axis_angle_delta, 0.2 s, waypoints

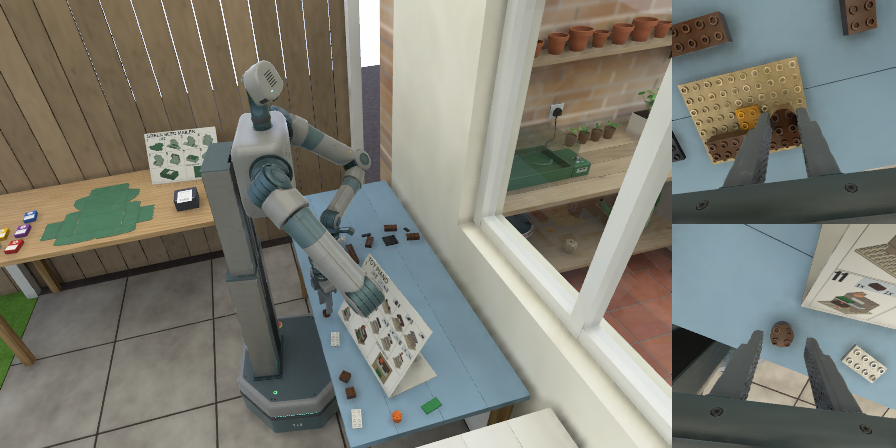R 200 -182 57, 0 0 -100, 42 -91 0, 49. L 247 43 56, -2 0 -100, 8 -100 0, 30. Base. Camera 238 -1368 1358, 2 80 -60, 99 -7 -7

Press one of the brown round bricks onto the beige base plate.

right position: 0.0 0.0 0.0; rotation: -0.86 -0.51 0.02 0.1
left position: -0.1 0.0 -1.2; rotation: 0.05 0.69 -0.72 0.1; gripper: 0.0
base: 0.0 0.0 0.0
